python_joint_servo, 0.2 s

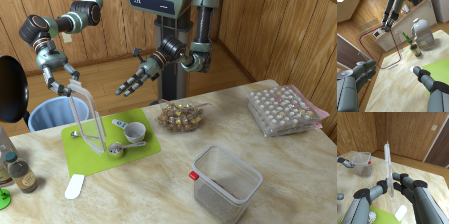R joints 69 -13 42 45 -70 29, 772 77 419, 41 80 -44, 91 -39 13, 0, tips 0 -9 144, 12 5 146, -12 6 146. L joints 18 7 118 27 -64 34, 650 180 362, 89 -35 -28, -44 -61 -65, 82, tips 0 53 146, 12 -45 147, -12 -46 147. Torso joints 730. Camera 1221 633 974, -63 -32 -71, -45 89 0
right.servo_j([1.208, -0.221, 0.732, 0.787, -1.220, 0.513])
right.gripper.move(0.000)
right.move_thumb(0.000, -0.009, 0.144)
right.move_index(0.012, 0.005, 0.146)
right.move_middle(-0.012, 0.006, 0.146)
left.servo_j([0.310, 0.116, 2.061, 0.474, -1.110, 0.594])
left.gripper.move(0.082)
left.move_thumb(0.000, 0.053, 0.146)
left.move_index(0.012, -0.045, 0.147)
left.move_middle(-0.012, -0.046, 0.147)
torso.move(0.730)

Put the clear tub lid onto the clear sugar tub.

right.servo_j([1.186, -0.219, 0.764, 0.784, -1.248, 0.267])
right.gripper.move(0.001)
right.move_thumb(0.000, 0.011, 0.133)
right.move_index(0.012, -0.013, 0.137)
right.move_middle(-0.012, -0.010, 0.138)
left.servo_j([0.327, 0.138, 2.115, 0.471, -1.198, 0.539])
left.gripper.move(0.065)
left.move_thumb(0.000, 0.045, 0.146)
left.move_index(0.012, -0.033, 0.147)
left.move_middle(-0.012, -0.035, 0.147)
